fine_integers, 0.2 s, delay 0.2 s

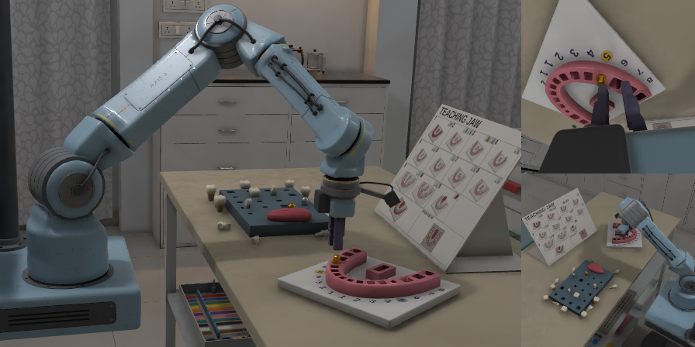R 521 -183 76, -1 0 -100, 7 100 0, 17. Base. Camera 41 -1372 494, 26 94 -23, 96 -26 3
52145,-18325,7582,-1087,-31341,12,1727,0,0,0

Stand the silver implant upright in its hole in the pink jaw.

53028,-14298,7678,6983,-30536,-34,1726,-1,18,1
